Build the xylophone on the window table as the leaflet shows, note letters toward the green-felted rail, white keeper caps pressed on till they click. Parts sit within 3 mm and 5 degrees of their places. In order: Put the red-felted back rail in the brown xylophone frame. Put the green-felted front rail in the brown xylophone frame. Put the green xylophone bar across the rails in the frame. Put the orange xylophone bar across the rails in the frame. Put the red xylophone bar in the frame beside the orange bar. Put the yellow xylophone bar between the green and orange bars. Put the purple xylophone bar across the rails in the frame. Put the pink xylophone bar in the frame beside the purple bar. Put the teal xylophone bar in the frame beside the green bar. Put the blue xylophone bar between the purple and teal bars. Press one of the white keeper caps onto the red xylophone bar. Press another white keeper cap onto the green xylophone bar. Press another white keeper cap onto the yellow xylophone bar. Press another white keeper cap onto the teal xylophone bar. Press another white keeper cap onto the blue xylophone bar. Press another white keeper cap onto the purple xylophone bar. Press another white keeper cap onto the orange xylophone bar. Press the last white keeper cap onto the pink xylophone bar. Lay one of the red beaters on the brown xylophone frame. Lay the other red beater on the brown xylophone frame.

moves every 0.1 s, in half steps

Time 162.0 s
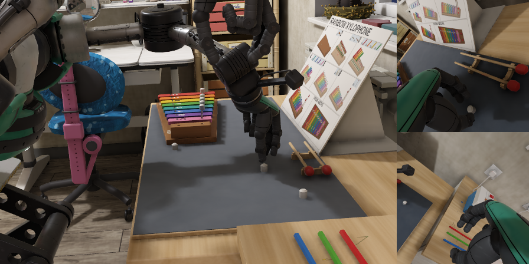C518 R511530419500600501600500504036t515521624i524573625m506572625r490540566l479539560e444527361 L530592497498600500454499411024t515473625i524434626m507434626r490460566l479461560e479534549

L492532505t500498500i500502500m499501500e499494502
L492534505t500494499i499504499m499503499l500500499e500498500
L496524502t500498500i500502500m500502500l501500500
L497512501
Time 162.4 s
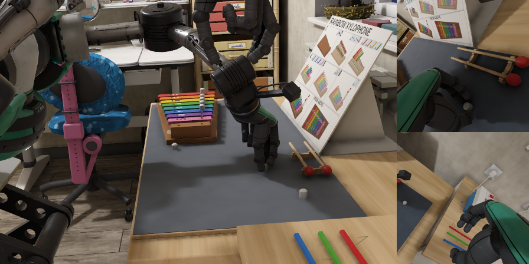C518 R511530420500600500600500504036t515521624i524573625m506572625r490540566l479539560e444527361 L529598497498600499454499411018t515469624i523437625m506436625r490460566l479461559e479533549

hold
L500500500
Lt500497500i500504500m500503500
Lt500497499i500503499m500502499
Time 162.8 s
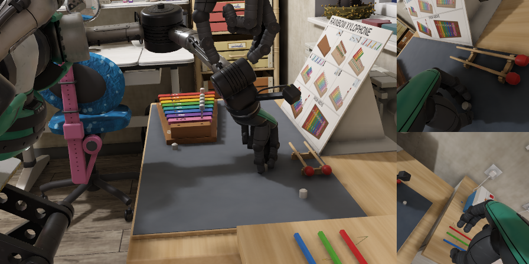C518 R511530420500600501600500504036t515521624i524573625m506572625r490540566l479539560e444527361 L529599497498600499454499411016t515469625i524438626m507438626r490459566l479461559e479533549

Lt500493498i499505498m500504498r500500499l500500499
Lt500499500i500501500m500501500r499500500l499500500
Lt500497499i500502500m500502500
Lt500493498i499504499m500503499r500500497l500499498
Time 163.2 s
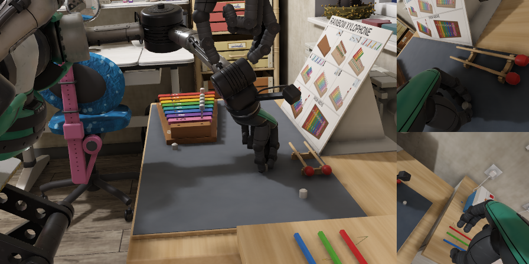C518 R511530420500600501600500504036t515521624i524573625m506572625r490540566l479539560e444527361 L529599497498600499454499411009t515465623i524441625m507440625r490460566l478461559e479533549

Lt501489497i499506498m499505498
Ll501499497
Lm500505498r500500497l501499498
Li499505498l501499498
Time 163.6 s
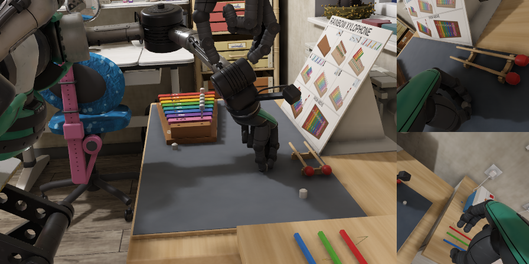C518 R511530420500600501600500504036t515521624i524573625m506572625r490540566l479539560e444527361 L529599497498600499454499411006t515462623i524442625m506441624r490459561l479459556e479533549

Lr500500497l500500498
L498496499i499505499r500500497l500500498
L498474499
L498448503500502500500r500499498l500499498e496462507
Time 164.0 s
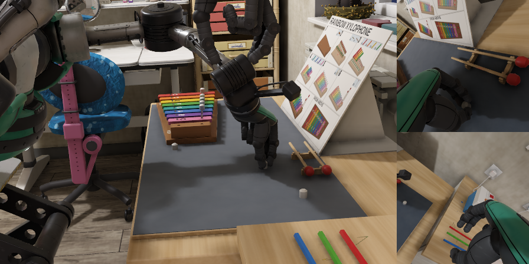C518 R511530420500600501600500504036t515521624i524573625m506572625r490540566l479539560e444527361 L529596497498600499454499411006t516463623i524443625m507441624r490460558l479459553e479533549

L491422525500514500500e485436535
L480412549500528500500e470430573
L467428581500546500500r500499499l500500499
L457460603500558500500
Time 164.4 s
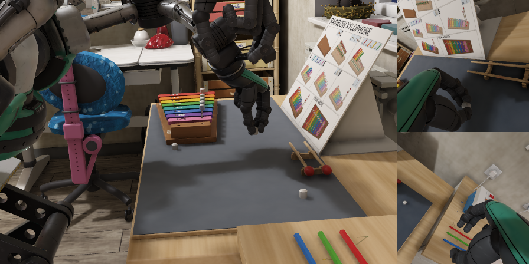C518 R511530419500600501600500504036t515521624i524573625m506572625r490540566l479539560e444527361 L524581509499600500434499425006t516463623i524443625m507441624r490458557l478458552e474521562

L453484617500566500500
L452494619500568500500r499499499
L450500618502568501500
L450500618502568501500
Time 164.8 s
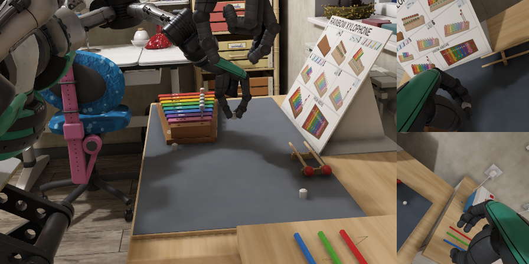C518 R511530420500600501600500504036t515521624i524573625m506572625r490540566l479539560e444527361 L515580533499600500407499464006t516463623i524443625m507441624r490457556l478459551e451524594

L451500621500568500500
L451500621500568500500
L451500621500568500500
L452500619502570501500
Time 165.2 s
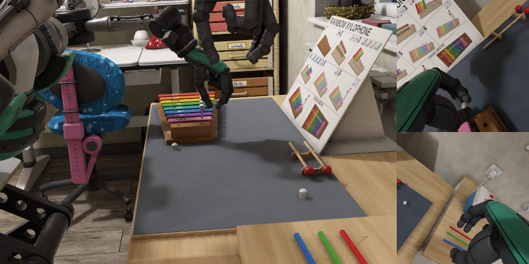C518 R511530420500600501600500504036t515521624i524573625m506572625r490540566l479539560e444527361 L505580557500600500401500511006t516463623i524443625m507441624r490457556l478459551e416536609

L456502617502566501500
L461508606500560500500e417536492
L473520571500540500500
L486528534500520500500
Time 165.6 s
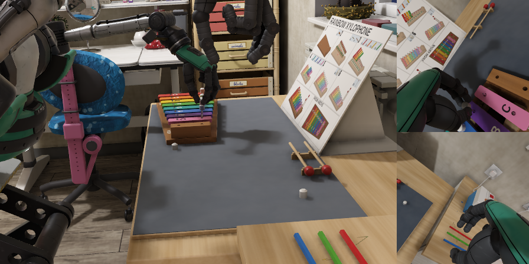C518 R511530420500600500600500504036t515521624i524573625m506572625r490540566l479539560e444527361 L498582574500600499411501545006t516463623i524443625m507441624r490457556l478459551e397543609

L496520509
L499508502
hold
hold
L498500499500502500500
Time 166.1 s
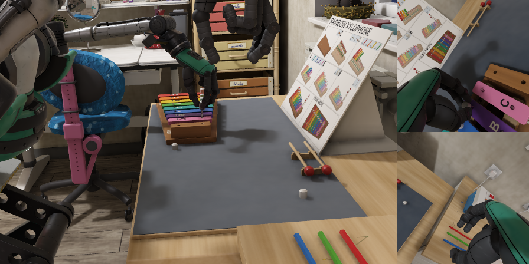C518 R511530420500600500600500504036t515521624i524573625m506572625r490540566l479539560e444527361 L498584575500600500411500546006t516463623i524443625m507441624r490457556l478459551e397543609

L499502497
L499504497499502502500
L499508497
L498510499
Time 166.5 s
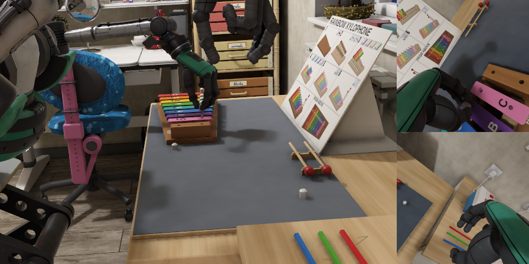C518 R511530420500600500600500504036t515521624i524573625m506572625r490540566l479539560e444527361 L498586574499600499412500547006t516463623i524443625m507441624r490457556l478459551e397543609

L498510499
L500508500
hold
hold
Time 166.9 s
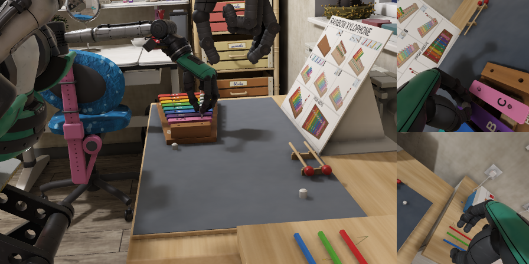C518 R511530420500600500600500504036t515521624i524573625m506572625r490540566l479539560e444527361 L498587574499600499412500547006t516463623i524443625m507441624r490457556l478459551e397543609

hold
L500500500t501488496i499506498m499506498
L500506500t502480492i498510496m499510496
L498512499t502479491
L498514499t502479491i498511496m500511495
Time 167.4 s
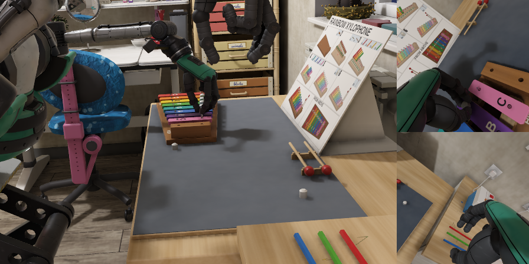C518 R511530420500600501600500504036t515521624i524573625m506572625r490540566l479539560e444527361 L498588574500600499412500547004t516462623i524444625m506442624r490457556l478459551e397543609

L498516499
hold
L499512502
hold
L499514502
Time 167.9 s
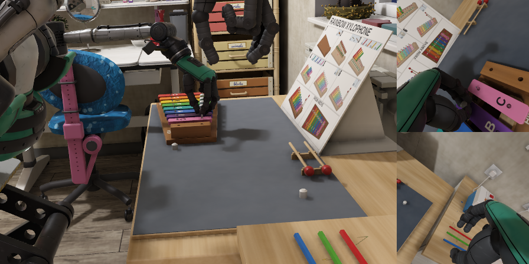C518 R510530419500600501600500504036t515521624i524573625m506572625r490540566l479539560e444527361 L498588574500600499412501547003t516461623i524445624m506442624r490457556l478459551e397543609

hold
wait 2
L500498500
L499496502t501484494i498507497m499508497
L500496500t500495498i499503499m500503499
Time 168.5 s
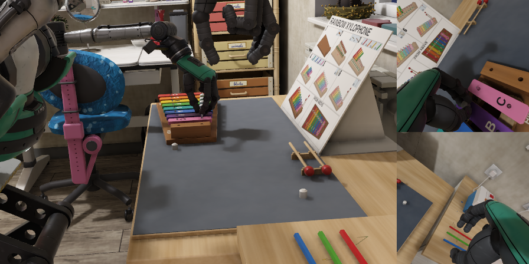C518 R511530420500600500600500504036t515521624i524573625m506572625r490540566l479539560e444527361 L498588574499600499412500547003t516461623i524444625m506442625r490457556l478459551e397543609

Lt500501500i500500499m500500499
Lt500501500i500499500m501499500
Lt500501500i500499500m500499500
Lt500501500i500498500m500498500
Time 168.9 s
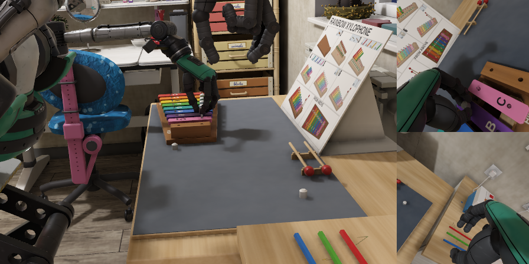C518 R511530419500600501600500504036t515521624i524573625m506572625r490540566l479539560e444527361 L497588574499600499412500547007t515464623i524443625m507440625r490457556l478459551e397543609

Lt500503500i500496500m500496500
Lt501503500
Lt500503500i500497500m500498500r500501501l500501501
Lt500503500i500498500r500501504l500501504
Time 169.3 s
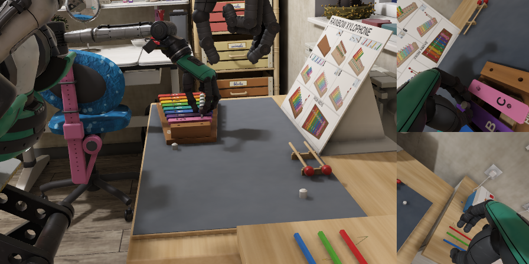C518 R511530420500600500600500504036t515521624i524573625m506572625r490540566l479539560e444527361 L497588574499600499412500547014t516467623i524439625m506436625r490457556l478459551e397543609

Lt499503501i500498501l500501503
Lr500501507l501502503
L500502500m500500501r500501505l501502503
Li499499500r500501505l501501503
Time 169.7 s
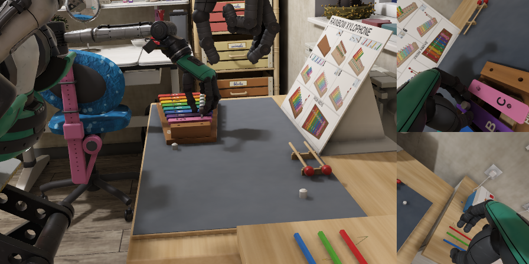C518 R511530420500600500600500504036t515521624i524573625m506572625r490540566l479539560e444527361 L498588574499600499412500547019t515470624i524436626m506436625r490459564l478461556e397543609

Lr500500502
Ll501500502
Lm500499500
hold
L500496500501500498500t500501500l500499501
L502492501t500497500i500503500m500503500
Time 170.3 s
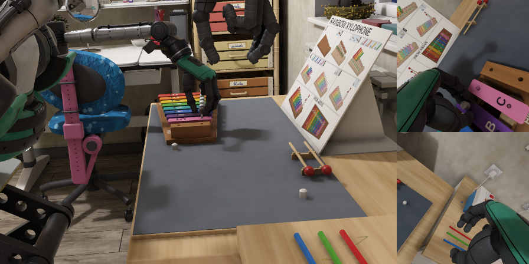C518 R511530420500600500600500504036t515521624i524573625m506572625r490540566l479539560e444527361 L498588574500600499412500547020t515470624i523436626m506435625r490459566l479461559e397543609

Lt500495500i500506500m500505500
L500496500m500505500
Lt500495500i500506500m500506500
Lt500496500i500506500m500506500
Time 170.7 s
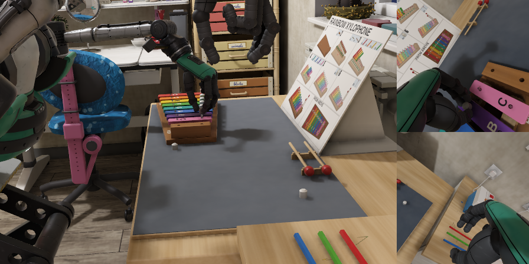C518 R511530420500600500600500504036t515521624i524573625m506572625r490540566l479539560e444527361 L498587575500600500412500547009t515466624i524441626m506441626r490459566l479461560e397543609

Lt500501500m500503500
Lt501495498i499503498m500502498l500500499
Lt501489496i499504497m499504497r500500497l500500497
Lt501485495i499505498m499505497
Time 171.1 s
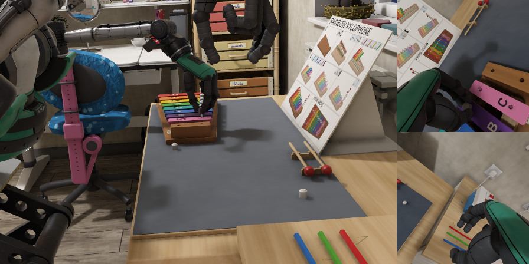C518 R511530420500600501600500504036t515521624i524573625m506572625r490540566l479539560e444527361 L498587575500600500412500547007t515465624i524444625m506443625r490459565l478461558e397543609

Lt501487496r500500497l501499497
Li499506498r500500497l501499498
Li498507497m500506497l501499498
Lr500500497l500500498
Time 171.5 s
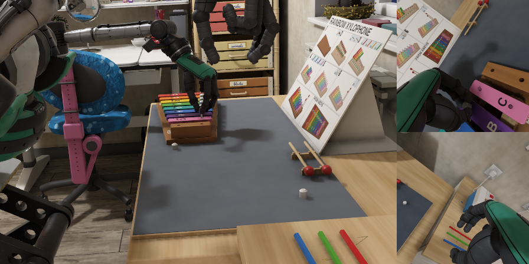C518 R511530420500600500600500504036t515521624i524573625m506572625r490540566l479539560e444527361 L498587575500600500412500547005t515463624i524444625m506443625r490459561l479460555e397543609

L500500500t501486495i498507497m500507497l500500498
L500506500t502478491i498512496m500511495r500499497l500500498
L500510500t503476489i497513495m500512494l500499498
L500514500t503475489r500499498l500499498
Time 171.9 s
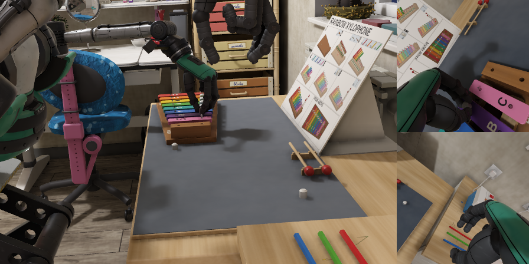C518 R511530420500600501600500504036t515521624i524573625m506572625r490540566l479539560e444527361 L498588575500600500412500547004t515463624i524444625m507444625r490459558l478459552e397543609

L498516499m499512494r500499498
hold
L498514499
L498514499
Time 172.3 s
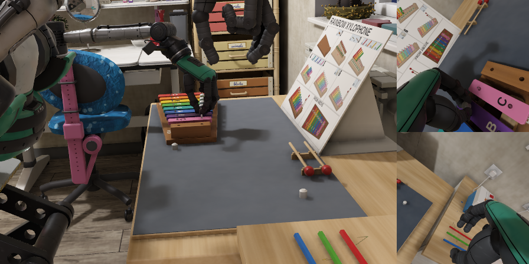C518 R510530419500600501600500504036t515521624i524573625m506572625r490540566l479539560e444527361 L498588575501600500412501547004t515463624i523444625m507444624r490458556l478459551e397543609

L497516501
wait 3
L500504500t501487496i499506498m499506498
Lt500499500i500501500m500501500
L500500500t500501500i500499500m500499500
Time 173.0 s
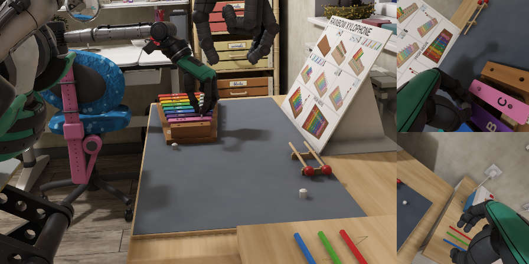C518 R510530419500600501600500504036t515521624i524573625m506572625r490540566l479539560e444527361 L498588574500600500412501547005t515464624i523444625m506444625r490458556l478459551e397543609

L497496501t500501500i500498500m501498500
Lt500501500i500498500m500498500
Lt500502500i499498500m500497500
Lt500505500i500493500m500494500r500500503l500501501
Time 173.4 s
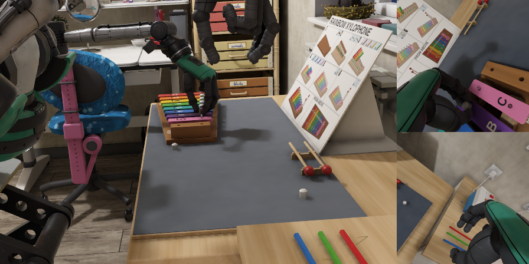C518 R511530420500600500600500504036t515521624i524573625m506572625r490540566l479539560e444527361 L498588575500600500412500547011t515466624i523441626m507441625r490458556l478459551e397543609

Li500493499m500493500r500501504l501502505
Li501496500m500496501r500502507
L500496500t500502500i500498500l500501503
L500478500t500502500m500499500r500500504l500500502
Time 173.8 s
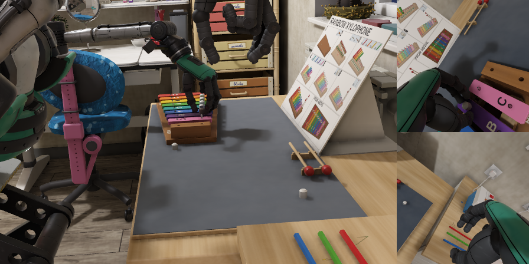C518 R511530420500600500600500504036t515521624i524573625m506572625r490540566l479539560e444527361 L498588575500600500412500547021t515471624i524435625m507435626r490460563l479461556e397543609

L497458493500502500500i500499500r500500502l500500502
L483458463500514500500r500500502
L468470427500528500500l500500502
L457486404500538500500
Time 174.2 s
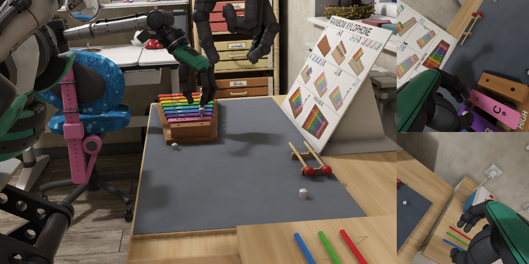C518 R511530420500600500600500504036t515521624i524573625m506572625r490540566l479539560e444527361 L495580568500600500416500555023t515472624i524434625m507434625r490460565l478461558e397542609

L451494395500542500500r500500501
L450504392499544502500l501500501
L453512396499542502500
L459536412499536502500
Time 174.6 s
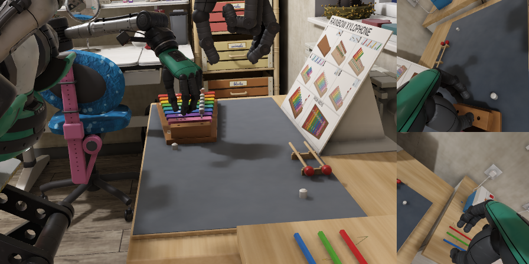C518 R511530420500600500600500504036t515521624i524573625m506572625r490540566l479539560e444527361 L485581546500600500436500577023t515472624i524434625m507434625r490460566l479461560e401540609

L469558433499526502500
L483560463499514502500
L493544486498506499500
L498522499
